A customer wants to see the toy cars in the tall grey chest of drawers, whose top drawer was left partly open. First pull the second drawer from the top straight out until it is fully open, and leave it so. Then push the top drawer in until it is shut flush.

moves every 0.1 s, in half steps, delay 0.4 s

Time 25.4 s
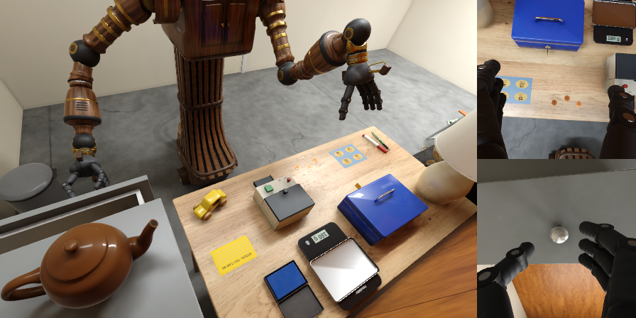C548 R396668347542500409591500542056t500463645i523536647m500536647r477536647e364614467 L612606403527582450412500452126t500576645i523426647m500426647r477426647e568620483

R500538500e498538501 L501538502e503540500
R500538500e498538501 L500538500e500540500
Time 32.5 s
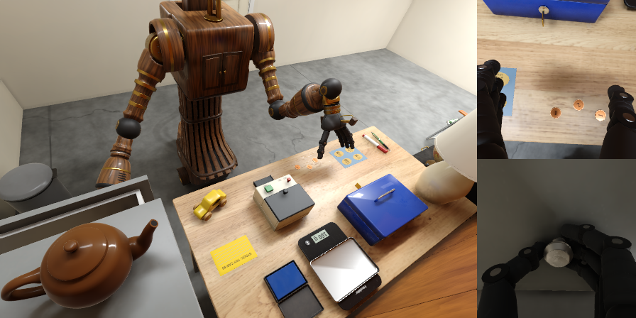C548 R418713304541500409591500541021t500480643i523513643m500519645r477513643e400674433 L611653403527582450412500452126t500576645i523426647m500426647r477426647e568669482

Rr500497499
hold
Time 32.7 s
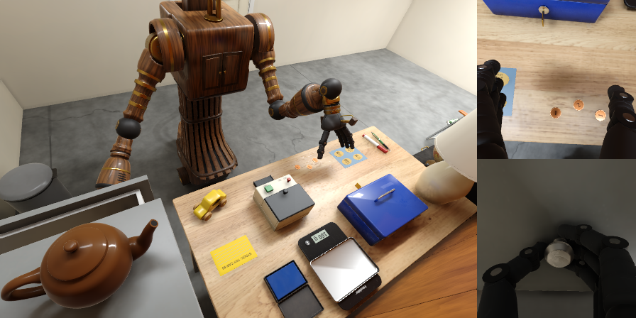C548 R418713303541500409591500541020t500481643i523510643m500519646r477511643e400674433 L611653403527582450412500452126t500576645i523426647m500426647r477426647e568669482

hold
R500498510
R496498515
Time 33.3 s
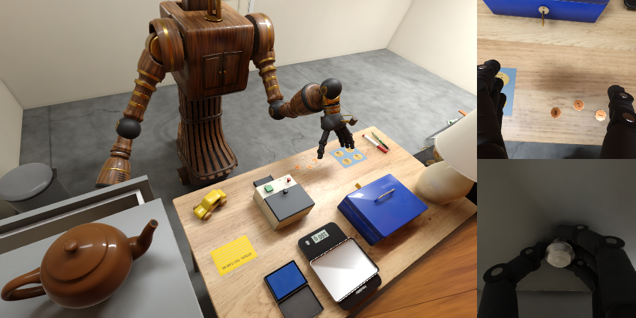C548 R418713304541500409591500541019t500482643i523507642m500519646r477509643e400674433 L611653403527582450412500452126t500576645i523426647m500426647r477426647e568669482

R469498563
R465498571
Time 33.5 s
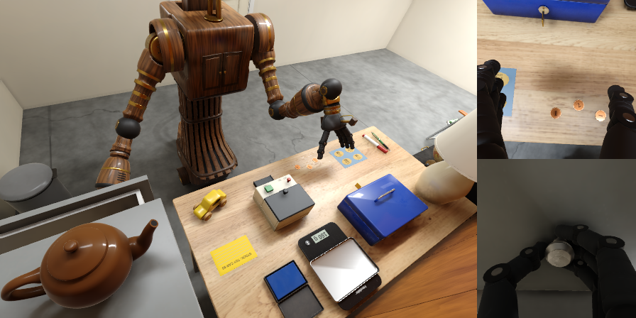C548 R418713304541500409591500541020t500481644i523507642m500519647r477509643e399674434 L611653403527582450412500452126t500576645i523426647m500426647r477426647e568669482

R467498572
R463498577
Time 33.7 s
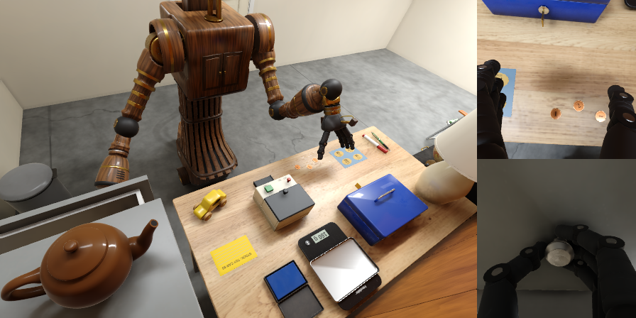C548 R416713307541500409591500541020t500481644i523507642m500519647r477510643e397675437 L612653403527582450412500452126t500576645i523426647m500426647r477426647e568669482

R458498584
R456498588t500519492
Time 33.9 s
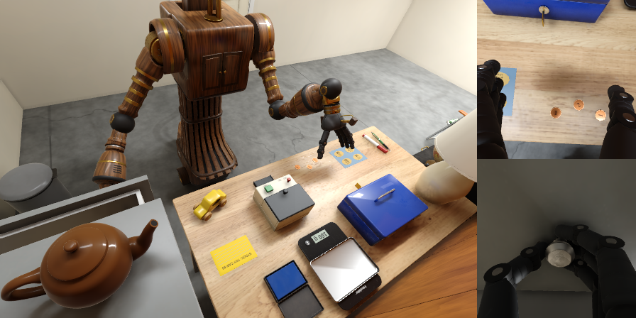C548 R412713314541500409591500541019t500482643i523507642m500519646r477509643e390675443 L611652403527582450412500452126t500576645i523426647m500426647r477426647e568669482

R457498589
R457498589
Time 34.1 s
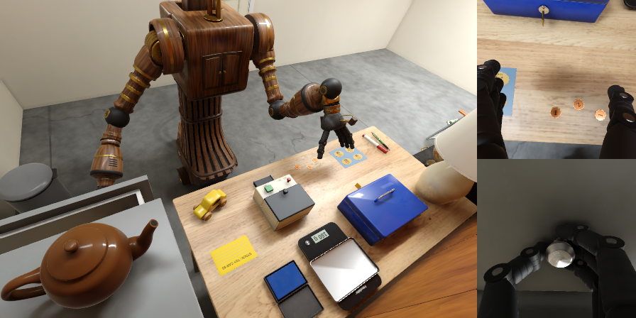C548 R408713321541500409591500541019t500482643i523507642m500519646r477509643e383674449 L611653403527582450412500452126t500576645i523426647m500426647r477426647e568669482

R456498588
R457498587
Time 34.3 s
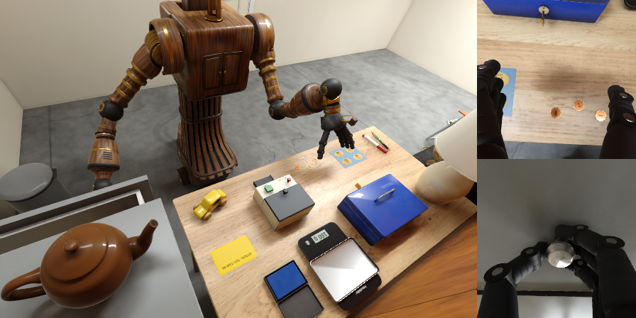C548 R403713330541500409591500541019t500483643i523507642m500519646r477509643e375671456 L611653403527582450412500452126t500576645i523426647m500426647r477426647e568668482

R457498587
R458498584
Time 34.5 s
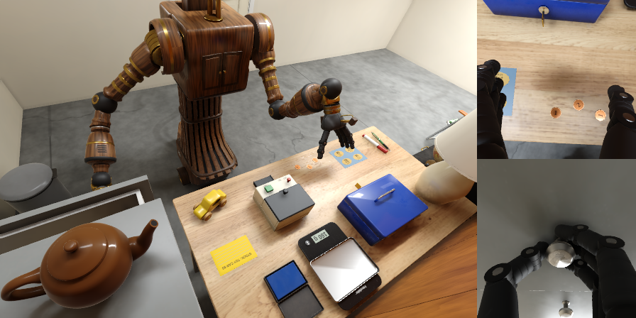C548 R398713340541500409591500541019t500483643i523507642m500519646r477509643e368666462 L611652403527582450412500452126t500576645i523426647m500426647r477426647e568668482

R461498579
R467498569
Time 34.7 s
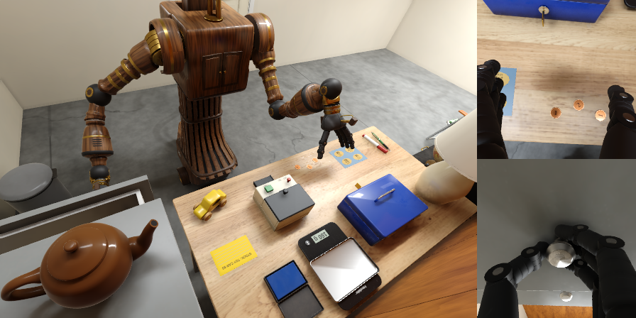C548 R393713349541500409591500541019t500483643i523507642m500519646r477509643e361659466 L611653403527582450412500452126t500576645i523426647m500426647r477426647e568669482

R473498560
R477498550
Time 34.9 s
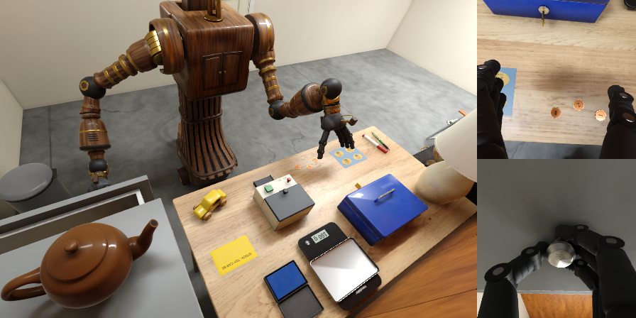C548 R388713358541500409591500541019t500483643i523507642m500519646r477510643e356653470 L611653403527582450412500452126t500576645i523426647m500426647r477426647e568669482

R483498540
R488498531
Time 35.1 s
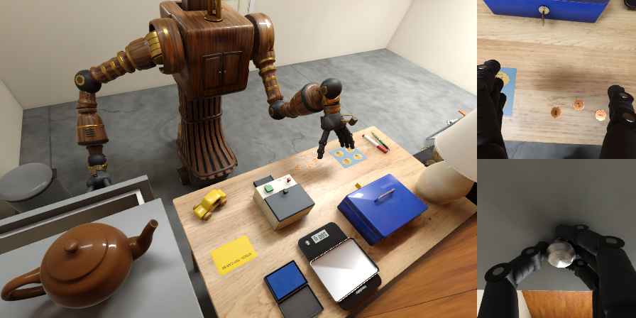C548 R384713366541500409591500541019t500483643i523507642m500520646r477510643e353647472 L611652403527582450412500452126t500576645i523426647m500426647r477426647e568669482

R492498523t500519491i500499500m500485496r500495498
R498498514
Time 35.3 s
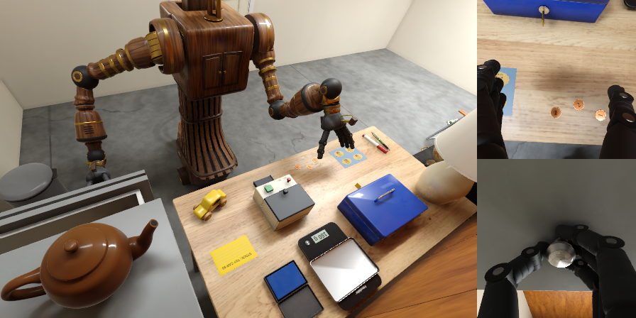C548 R381713372541500409591500541019t500483643i523507642m500520646r477510643e351643473 L611652403527582450412500452126t500576645i523426647m500426647r477426647e568669482

R502498509
hold
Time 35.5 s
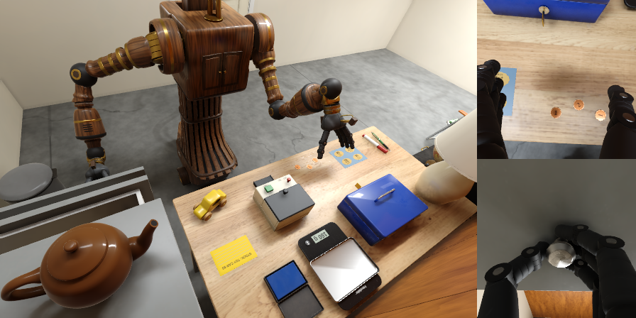C548 R379713375541500409591500541019t500483643i523507642m500520646r477510643e350641474 L611653403527582450412500452126t500576645i523426647m500426647r477426647e568669482

hold
R504498505 L501500502
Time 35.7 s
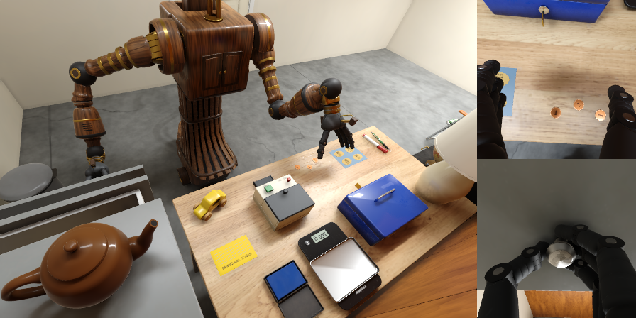C548 R378713377542500409591500542019t500483643i523507642m500520646r477509643e349640474 L611653403527582450412500452126t500576645i523426647m500426647r477426647e568669482

R502498509 L500500500
R500498513
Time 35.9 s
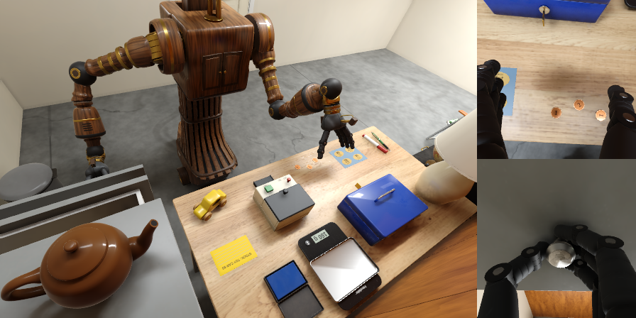C548 R378713377542500409591500542019t500483644i523507642m500519646r477509643e349639474 L611653403527582450412500452126t500576645i523426647m500426647r477426647e568669483

R496498515
R496498515
R498498517 L502498503
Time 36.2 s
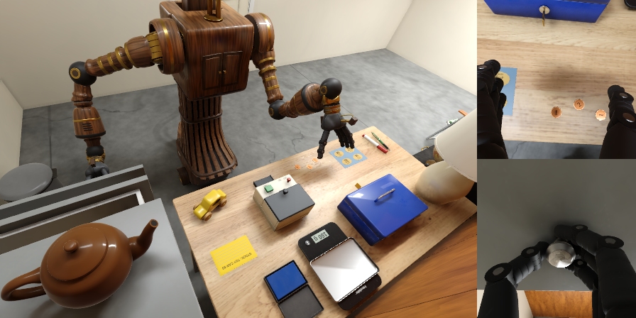C548 R378713377542500409591500542019t500483644i523507642m500519646r477509643e349639474 L611653403527582450412500452126t500576645i523426647m500426647r477426647e568669483

R498498517
R494498519
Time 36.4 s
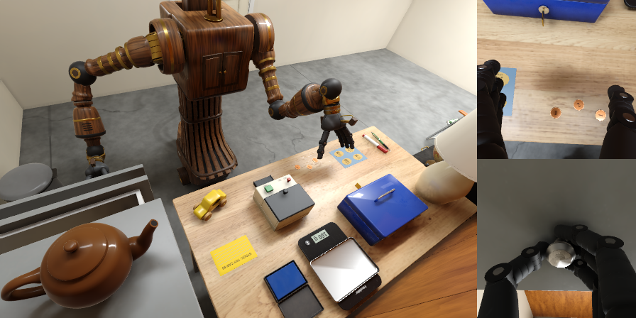C548 R378713378542500409591500542019t500483644i523507642m500519646r477509643e349639474 L611653403527582450412500452126t500576645i523426647m500426647r477426647e568669482

R501498502t500520491r500496499
hold
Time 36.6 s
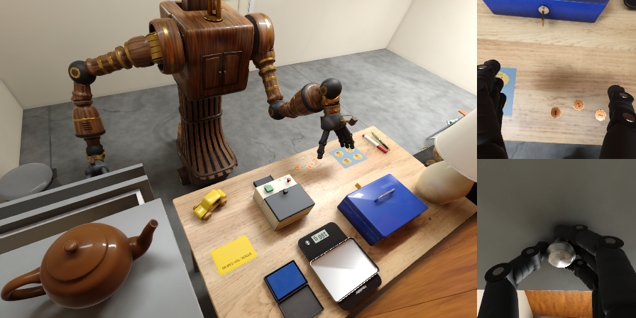C548 R377713379542500409591500542019t500483644i523507642m500519646r477509643e349639474 L611653403527582450412500452126t500576645i523426647m500426647r477426647e568669482

R501498504
hold
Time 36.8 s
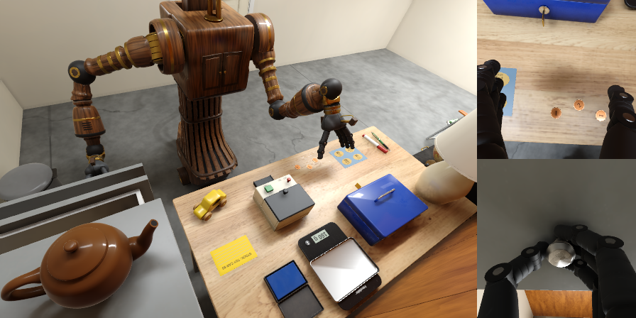C548 R377713379542500409591500542019t500483644i523507642m500520647r477509643e349638474 L612653403527582450412500452126t500576645i523426647m500426647r477426647e568669483

hold
hold
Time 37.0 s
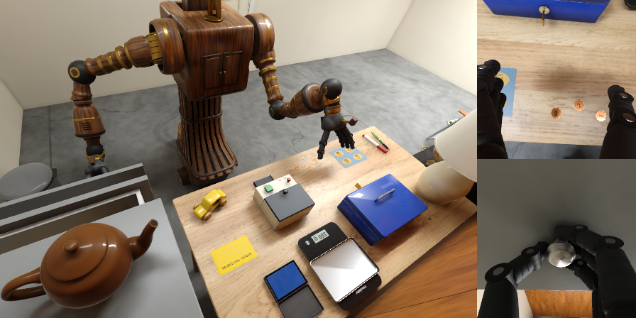C548 R377713379542500409591500542019t500483644i523507642m500520646r477509643e349638474 L612653403527582450412500452126t500576645i523426647m500426647r477426647e568669483

R505498506t500514494m500490497r500497499
Rt500504499m500497500r500499500
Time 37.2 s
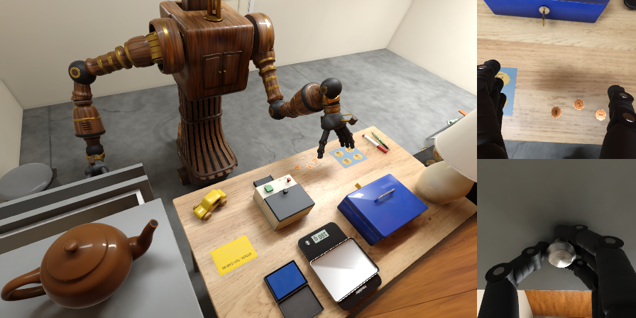C548 R377713379542500409591500542019t500483644i523507642m500520646r477509644e349639475 L611652403527582450412500452126t500576645i523426647m500426647r477426647e568669483

R505498506t500499500i500501500m500501500r500501500
R505498506t500499500i500503500m500503500r500503500
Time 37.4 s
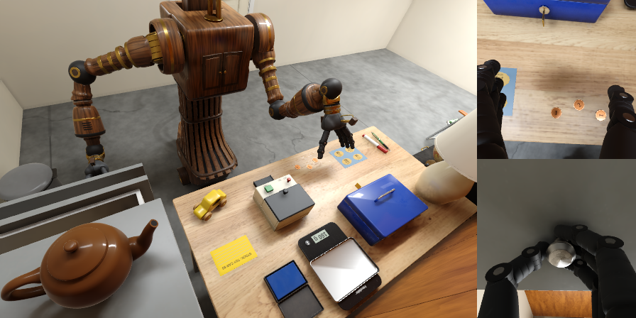C548 R377713379542500409591500542019t500483644i523507642m500520646r477509644e349639474 L612652403527582450412500452126t500576645i523426647m500426647r477426647e568669483

R505498506t500498499i500504500m500504500r500504500 L500500500
R502498506t500498499i500506501m500505500r500506500
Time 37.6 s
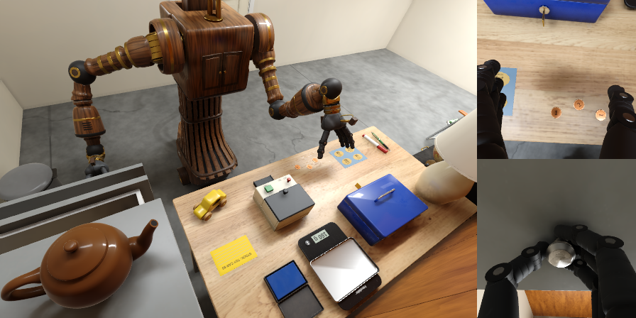C548 R377713379541500409591500541019t500483644i523507642m500519646r477509644e349639475 L611652403527582450412500452126t500576645i523426647m500426647r477426647e568669483

Rt500488499i500518503m500512500r500517502
R501500504t500480499i500521503m500515500r500520502
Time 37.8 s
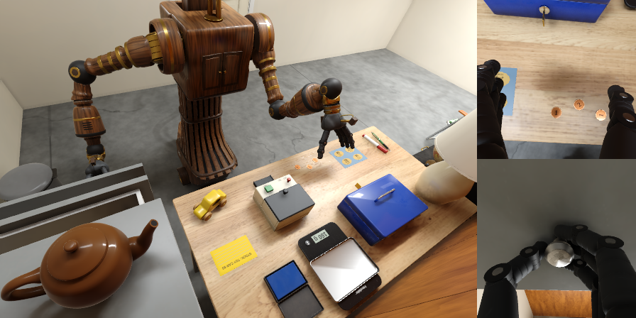C548 R377713379541500409591500541022t500480645i523507642m500520647r477509644e349639475 L612652403527582450412500452126t500576645i523426647m500426647r477426647e568669483

R499500506t500481500i500521503m500511500r500519502
R498498504t500491500i500514501r500512501
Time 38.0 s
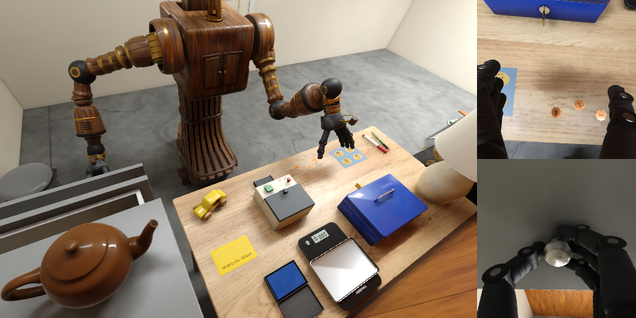C548 R378713379542500409591500542028t500477645i523509642m500522647r477512644e349638475 L612653403527582450412500452126t500576645i523426647m500426647r477426647e568669483

R496498505t500499501i500508501
R494500512r500503500
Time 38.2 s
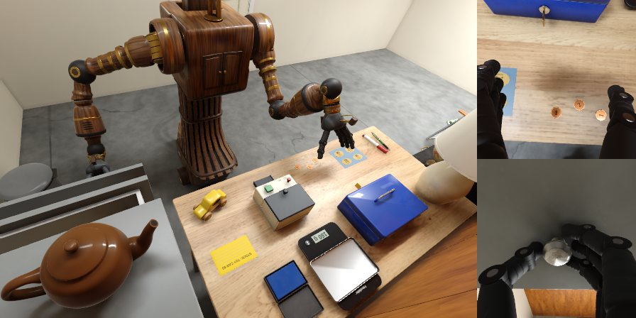C548 R378713380542500409591500542039t500472644i523519644m500529647r477521645e349638475 L612653403527582450412500452126t500576645i523426647m500426647r477426647e568669483

R488500521
R483500528t500501500
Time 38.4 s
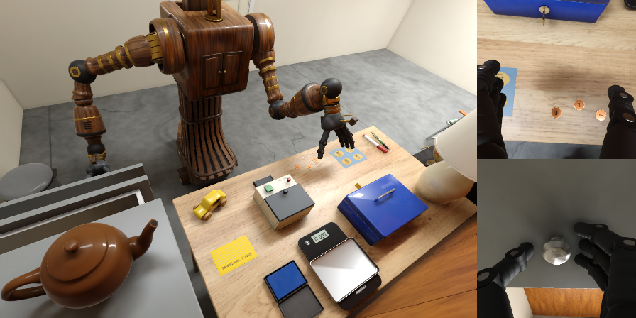C548 R378713380542500409591500542058t500460644i523531646m500536647r477532646e349638475 L612653403527582450412500452126t500576645i523426647m500426647r477426647e568669483

R484498529
R486498528
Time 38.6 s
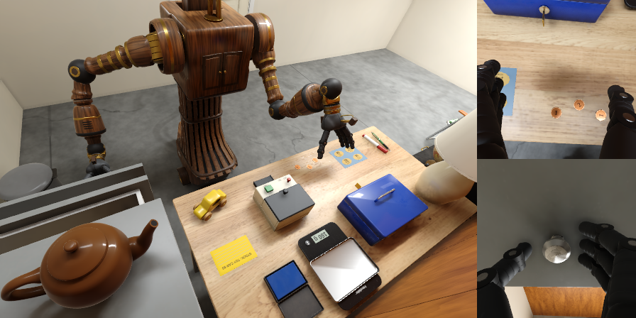C548 R377713381542500409591500542059t500460645i523536646m500537647r477536646e348638475 L612653403527582450412500452126t500576645i523426647m500426647r477426647e568669483

R488500521
R492500513
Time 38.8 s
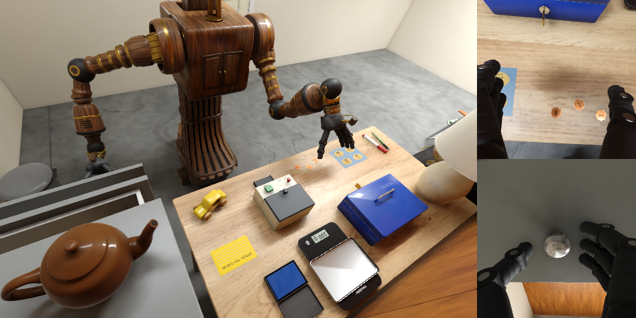C548 R376713384542500409591500542058t500461645i523536647m500537647r477537646e348637476 L612653403527582450412500452126t500576645i523426647m500426647r477426647e568669483

R496500505
hold
